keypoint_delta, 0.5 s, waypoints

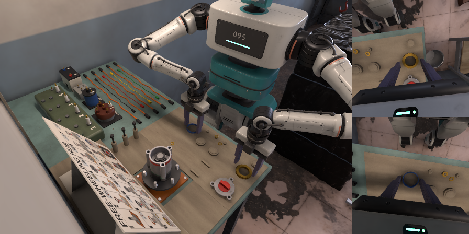R 85 776 770, -1 100 0, 69 0 -72, 66. L 277 753 529, 0 100 0, 69 0 -72, 71. Base. Camera 1602, 1 68 73, 100 -1 0

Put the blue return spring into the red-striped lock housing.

R500489499512500486486500514 L500500500497500503503500497
